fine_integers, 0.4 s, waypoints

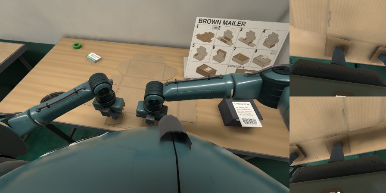R 349 29 20, 0 4 -100, -4 -100 -4, 0. L 352 189 20, -2 -4 -100, -4 -100 5, 0. Base. Head 9 54. Camera 99 11 554, 58 10 -81, 16 -99 0
34940,2897,2015,-30993,572,5,0,35161,18888,2050,30958,-662,-269,0,0,0,0,1621,9443

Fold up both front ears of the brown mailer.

35318,3252,1414,-30857,1445,-30,0,36517,19142,1350,30936,-1522,-245,0,55,-19,-3,1630,9437
